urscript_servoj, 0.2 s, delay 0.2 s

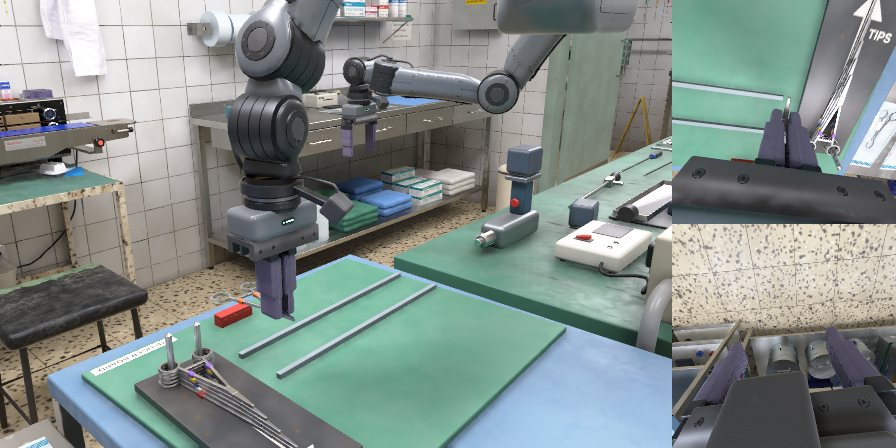R joints 25 -6 -19 77 11 -103 8, 551 -92 972, 0 0 -100, 0 -100 0, 94. L joints 21 109 -97 86 -16 21 76, 62 742 974, 0 0 -100, 10 99 0, 8. Torso joints 583. Base. Camera -383 1188 1278, 59 -74 -31, -79 -62 -1
servoj([0.4378, -0.1089, -0.3268, 1.3375, 0.1993, -1.7897, 0.1467]) # right
rq_move(0) # right
servoj([0.3709, 1.8995, -1.6901, 1.5059, -0.2762, 0.3661, 1.3266]) # left
rq_move(234) # left
set_torso([0.583])
set_base([0.000, 0.000, 0.0000])

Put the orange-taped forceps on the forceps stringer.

servoj([0.3489, 1.7456, -1.6887, 1.1233, -0.2815, 0.5944, 1.2797]) # left
rq_move(255) # left
set_base([0.000, 0.000, 0.0001])
